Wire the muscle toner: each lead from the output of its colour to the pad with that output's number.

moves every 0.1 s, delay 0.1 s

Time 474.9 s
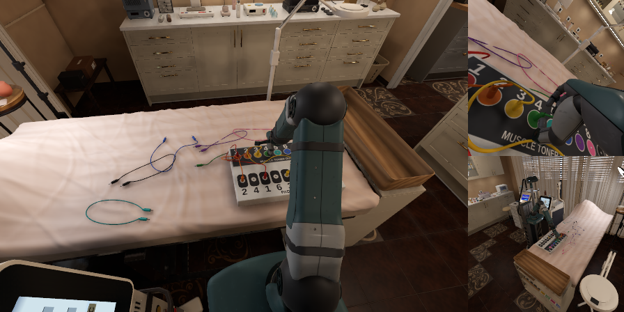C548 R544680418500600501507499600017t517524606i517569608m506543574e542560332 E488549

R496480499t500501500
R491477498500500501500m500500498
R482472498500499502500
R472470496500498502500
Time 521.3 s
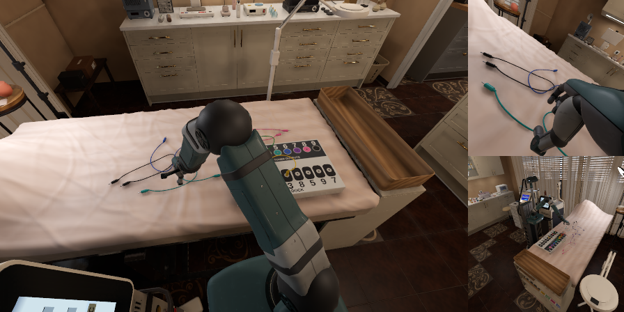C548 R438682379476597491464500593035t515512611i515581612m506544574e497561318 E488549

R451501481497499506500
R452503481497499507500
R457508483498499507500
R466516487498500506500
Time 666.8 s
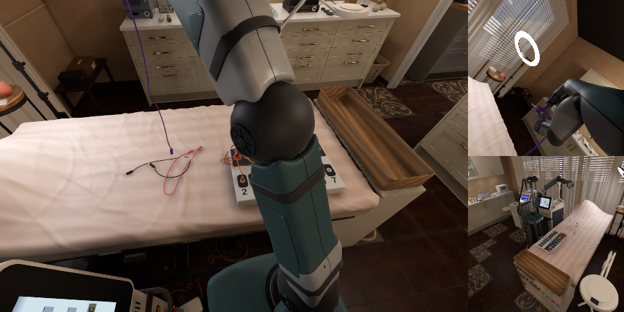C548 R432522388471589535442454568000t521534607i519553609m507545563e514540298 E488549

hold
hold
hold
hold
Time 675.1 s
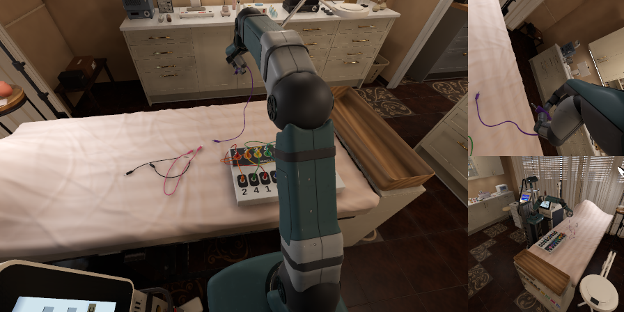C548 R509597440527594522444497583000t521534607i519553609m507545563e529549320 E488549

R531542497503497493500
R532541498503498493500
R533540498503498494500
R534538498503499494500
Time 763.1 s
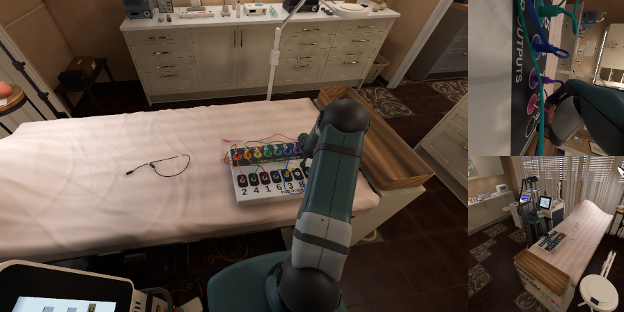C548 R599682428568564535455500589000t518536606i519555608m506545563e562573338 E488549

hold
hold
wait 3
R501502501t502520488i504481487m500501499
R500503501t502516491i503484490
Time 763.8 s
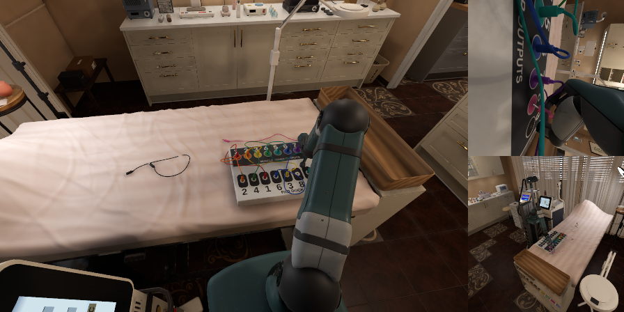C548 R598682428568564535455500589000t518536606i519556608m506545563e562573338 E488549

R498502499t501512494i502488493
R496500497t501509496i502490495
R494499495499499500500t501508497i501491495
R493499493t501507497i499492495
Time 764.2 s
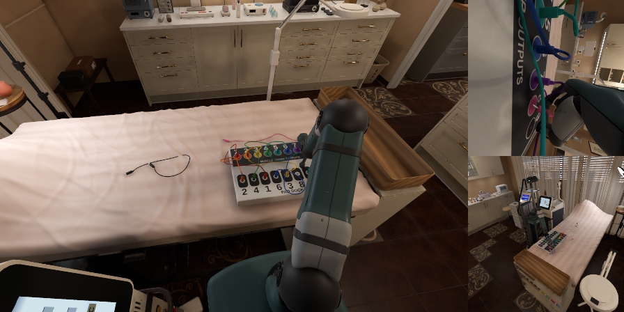C548 R598682428568564535455499589000t518535606i521556609m506546562e562573338 E488549

R494498494t501506497i498493496
R494499494500499500500
Rt501506498i501494497
Rt501505498
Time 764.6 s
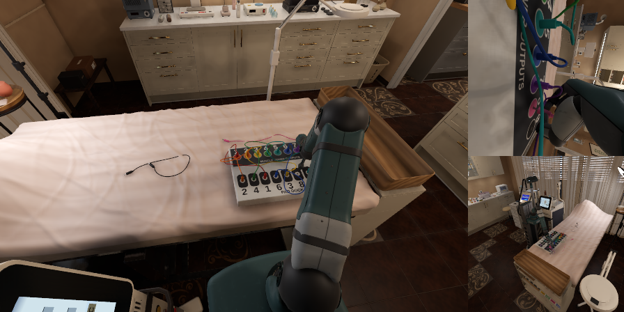C548 R595682425568564535454500589001t517535607i518556609m506546562e560571337 E488549

Rm500500501
hold
R499500499t501507496i501492495m500499502
R498501499t502515492i503486491m500499502
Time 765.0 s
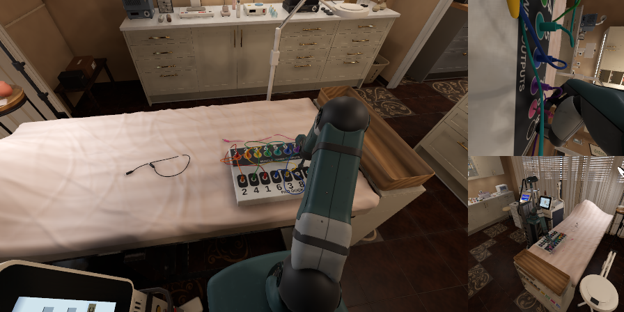C548 R595682425568564535454500589002t517534607i519556609m506546563e560571337 E488549

R497501499t503522486i505479485
R498502499t503524484i505477482
R499504499m500500499
R499505499
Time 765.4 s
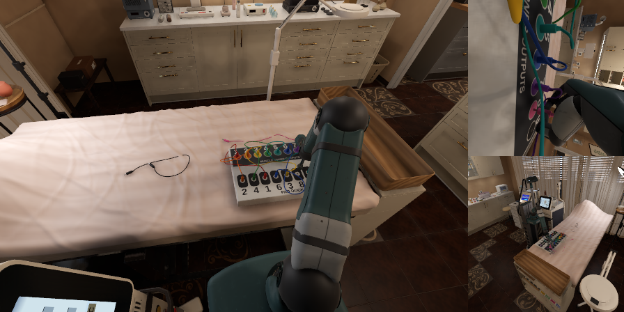C548 R594682425568564536453500588000t517535607i518556609m506545564e560571337 E488549

R499505499
hold
R499503499
hold
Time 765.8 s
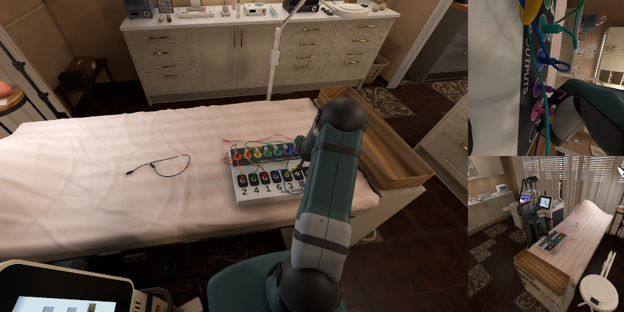C548 R594683425568564536453500588000t517536607i519556609m506545563e560572338 E488549

hold
hold
hold
hold
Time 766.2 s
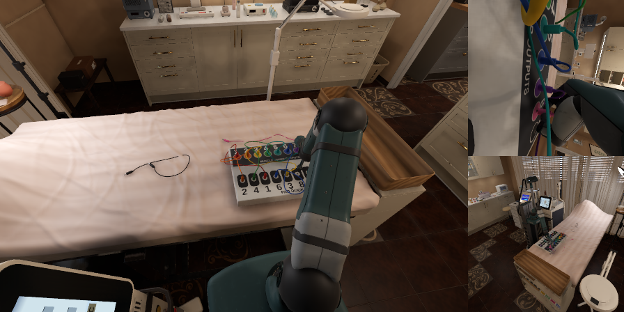C548 R594684425568564536453500588000t516536607i519556609m506545563e560572338 E488549

Rt504523484i505477482
R500501500t503515491i503485489m500500503
R500500500t502503497i501499496m500500506
R500499500499501501500t501495501i499507499m500501508
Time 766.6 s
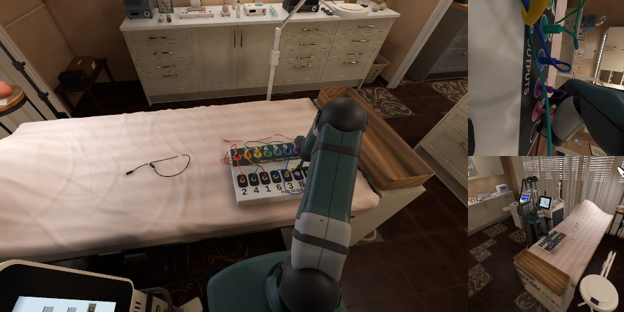C548 R594684425568564536453500588000t517535607i519556609m506544565e560572338 E488549

R501497500498503504500t501493501i499508499m500499507
R502494501496505508500t500493502i498508500
R503493501495507511500t500497500i499503500m500499503
R503492501494509513500t500500499m500500502
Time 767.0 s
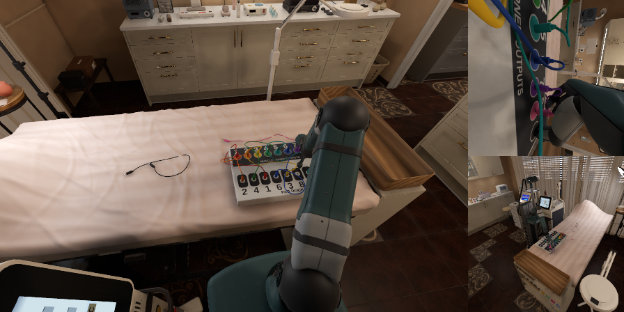C548 R595682425563571529458500591010t517529608i518565608m506543573e560570337 E488549

R502492501495510514500i500499500
R502493501495510514500
R502494501496511513500m500500501
R502495500497511513500
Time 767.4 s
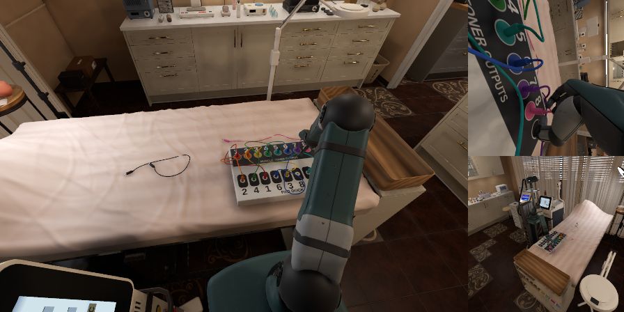C548 R595680425551585515472500596010t518529607i518565608m506543574e561568335 E488549

R501497500497512513500
R501498501498512512500
R501499500498513512500
R501499500499513512500
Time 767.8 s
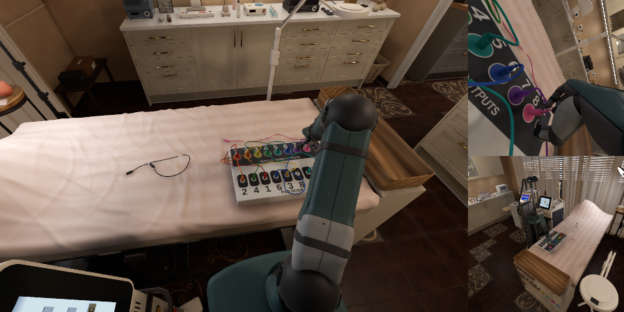C548 R595679425536593504490500599009t518530607i518564608m506543575e561567334 E488549

R501499500500513511500m500501500
R500500500500513511500
R500500500501514511500
R501499500502514510500
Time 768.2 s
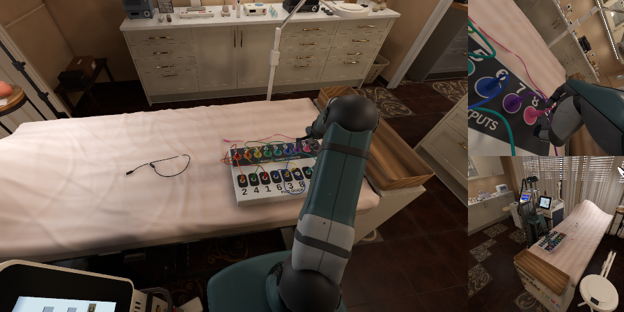C548 R594679424519598498510500600009t518530607i518564608m506544574e562568335 E488549

R501499500502514510500
R500500499502513510500
R500500499502511508500
R500500500502509506500
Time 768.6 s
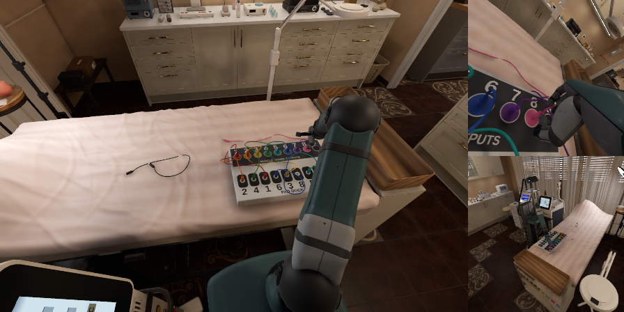C548 R594679424504600498530500595010t518530607i518564608m506544574e563568334 E488549

R500500500501505503500
hold
R500500500500500500500
hold
Rt500505500i501495500
R501499499
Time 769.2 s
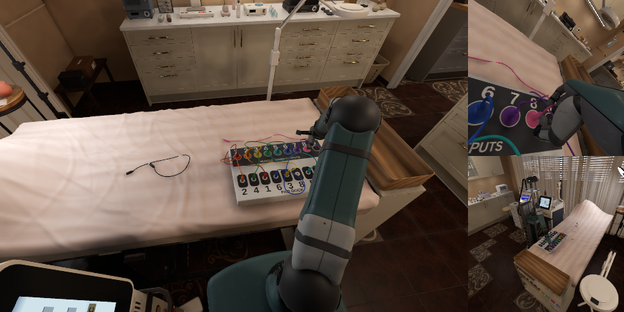C548 R594679424500600500536500593008t518530607i518564608m506544574e563568334 E488549

Ri501495500
Ri500495500
R500501500t500501500i500495500
Rt500501500i500495500m500499500
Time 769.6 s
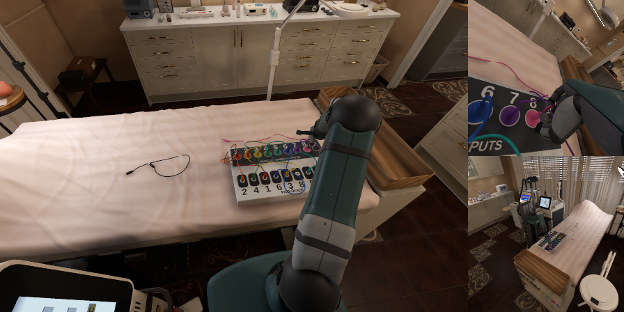C548 R594679424500600500536500593001t518535607i518558608m506544574e563568334 E488549

R500501500t500502500i501495500
R500502500t500503500i501495500
R499504499t500504500i501495499
R499504499t500499500i500495499
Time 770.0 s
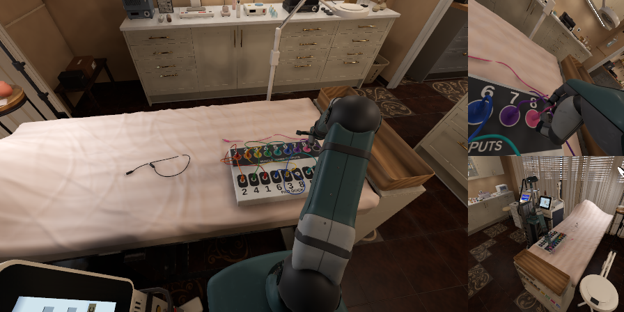C548 R594679424500600500536500593000t517536607i519553608m506543574e564568334 E488549

R499505500t501504498i501496498m500500499
R499507500500500500500t501504497m500500498
R499508499
R500509498t501505498i500496499m500500498
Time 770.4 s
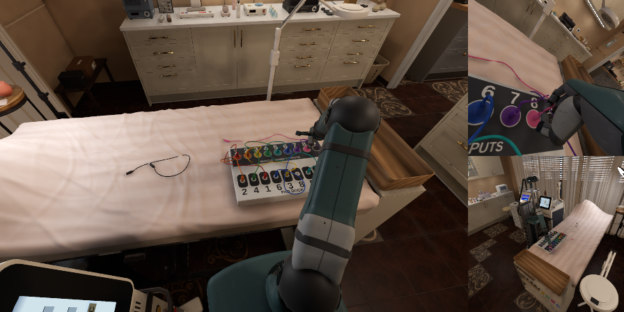C548 R594680425500600500536500593000t517536606i520552607m506543573e564569335 E488549

R500510499t501506498i500496499
R500510499i500495498m500500498
R499509499t502507497i501494496
R499508498
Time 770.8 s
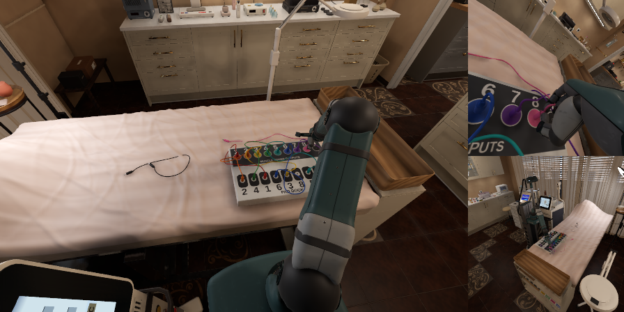C548 R594681425500600500536500593000t517535606i519553608m506543571e564569335 E488549

Rt502508496i502492496m500500498
hold
Rt501509496
hold
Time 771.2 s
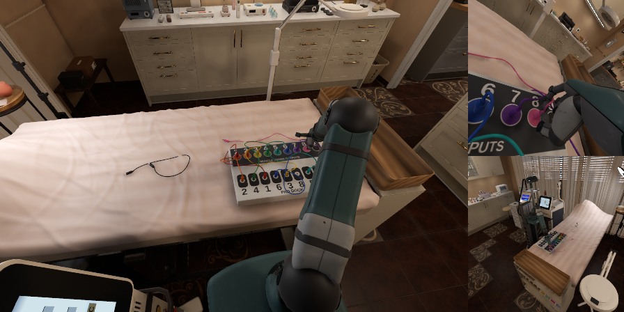C548 R594682425500600501536499593000t517535606i524552607m506543569e564570336 E488549

Rt502510496i496491496
R499507498
Rt503511495m500500499
R500504499500500500500t502503500i495498499m500500501
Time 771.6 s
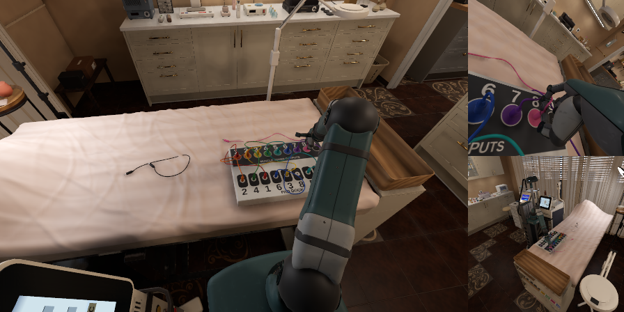C548 R594682425500600501536499593000t516536606i525552607m506543569e564570336 E488549

R500501499t500490505i493513504m500500503
R501501500t499480505i493526504m500500505
R501501500t498477504i495528504m500500504
R501500500t499485501i494526500m500500503
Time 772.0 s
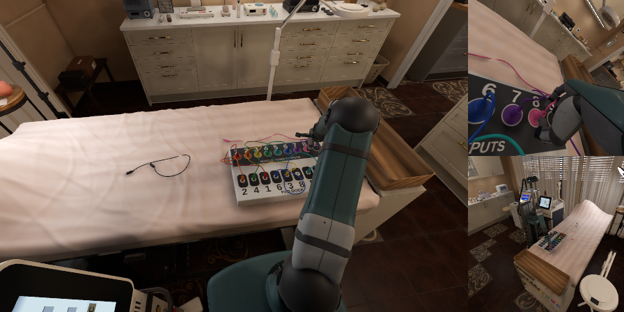C548 R594682424500600501536499593024t515519611i517573612m506544573e564570335 E488549

R500498500t500493500i495517499
R500498500i496511498
hold
Ri498501500m499500500
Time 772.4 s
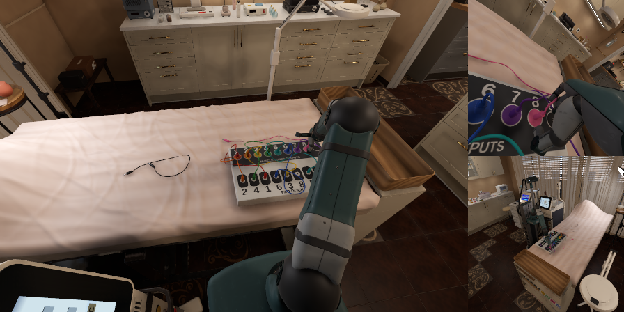C548 R594681424500600501536499593039t515512611i514590611m506543575e564569335 E488549

Ri499498500
R500499500i499496501
Ri499495500
Ri499494501
Ri499494500
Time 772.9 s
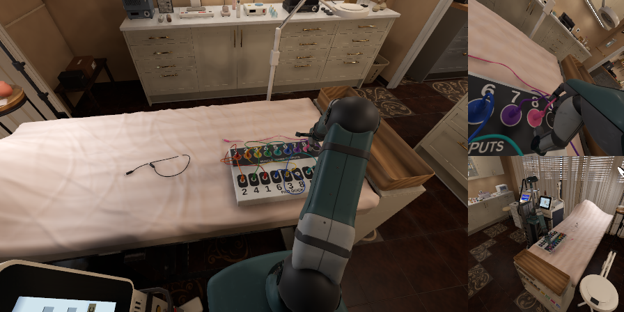C548 R594681424500600501536499593038t515512611i514587611m506543575e564569335 E488549

R500499500i500495500m501501500
R500497500i500496500
R500495500i499497500
R500494500
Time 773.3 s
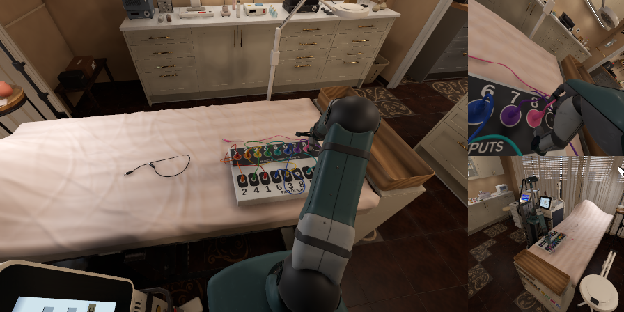C548 R594680424500600501536499593035t515512611i515581612m506544575e564569335 E488549

R501490500i499498500
R501485499
R500478499i500501500m500499500
R499475500
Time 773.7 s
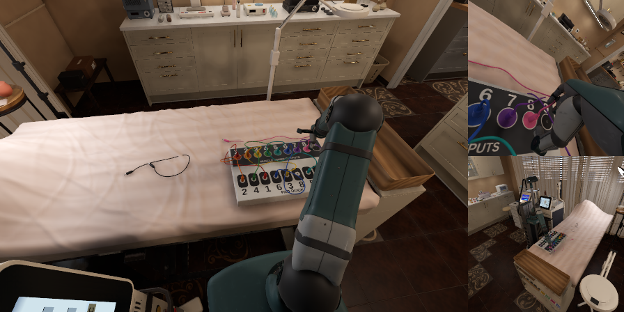C548 R594675424500600501536499593034t515512611i515579612m507544575e563566333 E488549

R495475502501502502500
R488479503501503504500i500501500
R474485505502503505500
R462491508502501505500
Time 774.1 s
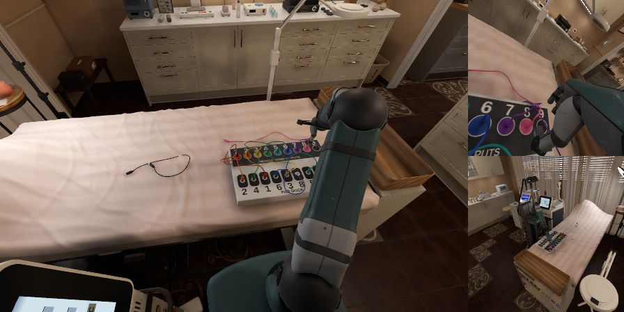C548 R590665425497600502539499592035t515512611i515581612m507543575e561561330 E488549

R454496509502500505500
R450498510502499505500
R448500510502498505500
R449501510502498505500
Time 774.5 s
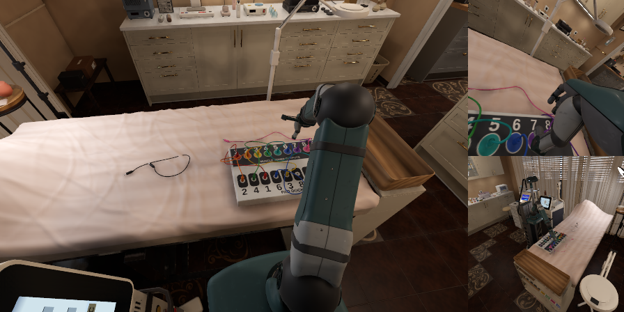C548 R570663429489599505538499592035t515512611i515581612m507543575e554559329 E488549

R448500511502498505500
R448500511502498506500
R448500511502498506500
R449500511502498505500
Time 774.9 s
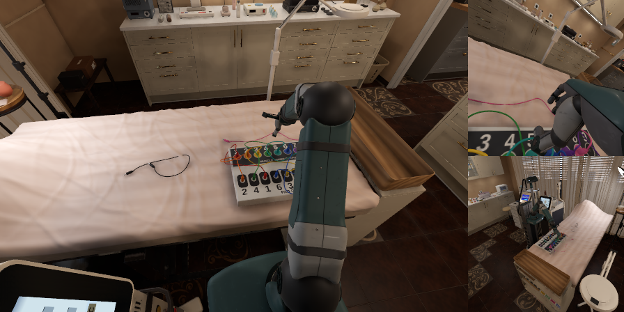C548 R549664434481598508536500593035t515512611i515581612m507543575e546559331 E488549

R449500510502498505500
R449500510502498506500
R449500510502498506500
R449500510502498505500
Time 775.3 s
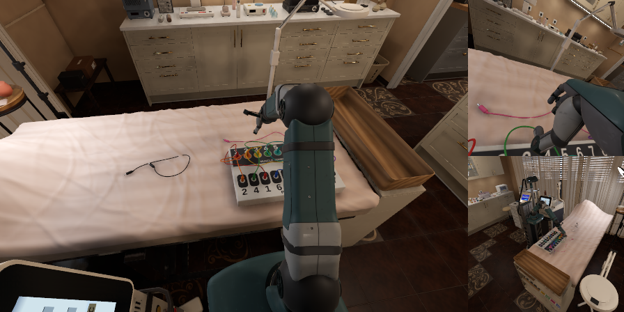C548 R527663438473596510533500595035t515512611i515581612m507543575e538561334 E488549

R449500510502498505500
R449502509502498505500
R453511509502498505500
R459523508501499505500
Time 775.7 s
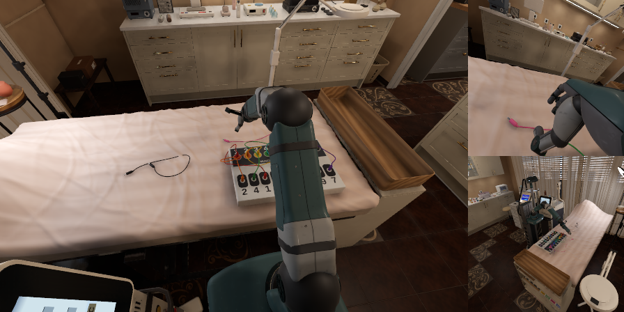C548 R505664443466593511529500596035t515512611i515581612m507543575e529565336 E488549

R470536506501500504500
R482544503501500503500
R490544502501500502500
R493539501
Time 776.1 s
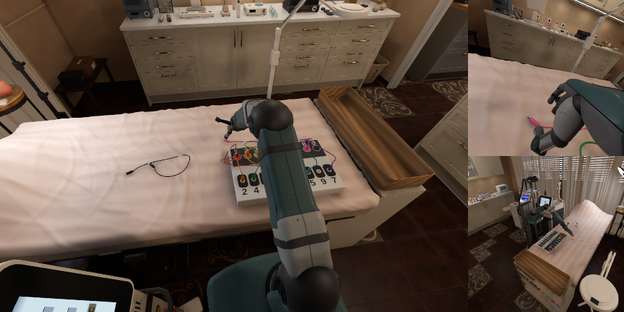C548 R494680445461591511529500596035t515512611i515581612m507543575e523576342 E488549

R495530501501500501500
R496522500
R498511500
hold
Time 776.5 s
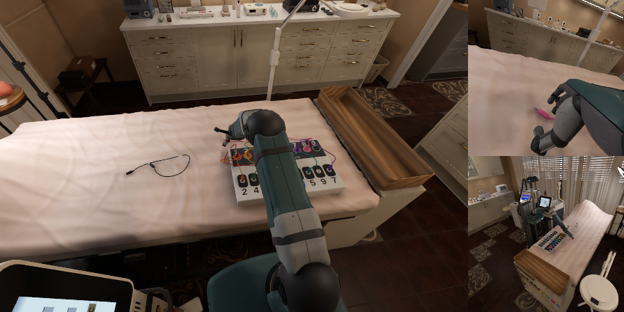C548 R491692445460591512529500596035t515512611i515581612m507543575e521587347 E488549

hold
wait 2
R500500500t502511495i502489495
Rt502512495
Ri502490496
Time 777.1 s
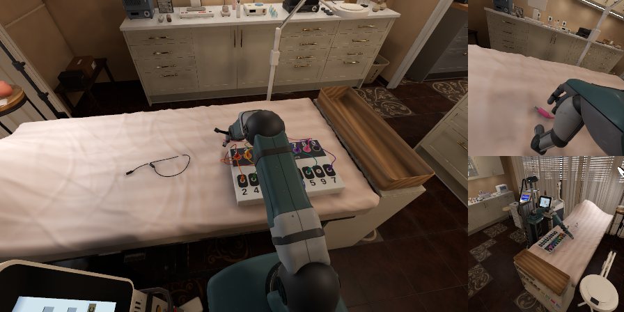C548 R491692445460591512529500596027t516517609i516575610m507543575e521586347 E488549

Rt500501499
Rt500504498i501491497m500500497
Rt500499500i500499500m500500499
Rt501502500
